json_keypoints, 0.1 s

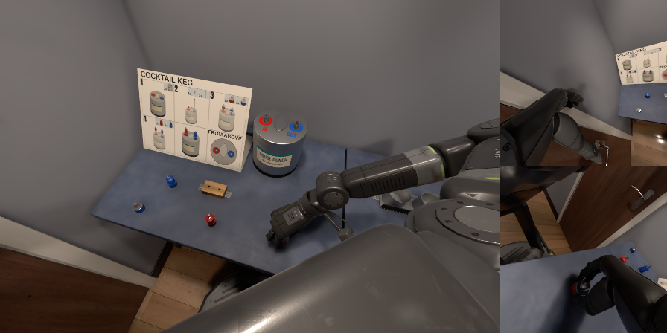R 192 -196 32, 0 0 -100, 4 100 0, 24, tips 15 26 124, 24 65 125, 6 66 125, -10 40 61, -21 40 55. L 342 354 612, 0 0 -100, -100 0 0, 96, tips 15 12 123, 21 -106 124, 4 -106 125, -13 -107 122, -28 -104 102. Base. Head -23 54. Camera 57 -29 661, 53 -23 -81, -40 -92 0
{"right": {"points": [191.6, -196.1, 151.8, 190.8, -218.6, 31.9, 192.6, -174.2, 31.8], "thumb": [15.1, 26.0, 124.2], "index": [24.1, 65.2, 125.2], "middle": [6.4, 65.8, 125.3], "ring": [-9.8, 40.2, 60.9], "little": [-20.8, 40.2, 54.9]}, "left": {"points": [342.3, 353.2, 732.2, 284.1, 353.5, 612.2, 400.1, 353.5, 612.1], "thumb": [15.0, 12.0, 123.1], "index": [21.1, -105.7, 124.2], "middle": [4.0, -106.2, 125.3], "ring": [-12.6, -106.9, 121.5], "little": [-28.2, -104.4, 102.2]}, "base": [0.0, 0.0, 0.000], "head": [-0.408, 0.950]}

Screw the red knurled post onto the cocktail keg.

{"right": {"points": [212.0, -204.0, 186.9, 212.4, -218.8, 66.8, 210.4, -189.1, 66.9], "thumb": [16.1, 37.5, 121.7], "index": [23.4, 61.4, 124.2], "middle": [6.3, 59.4, 123.4], "ring": [-9.9, 40.1, 58.6], "little": [-20.9, 39.9, 53.7]}, "left": {"points": [342.3, 353.4, 732.1, 284.2, 353.7, 612.2, 400.2, 353.6, 612.1]}, "base": [-0.2, 0.1, 0.000]}
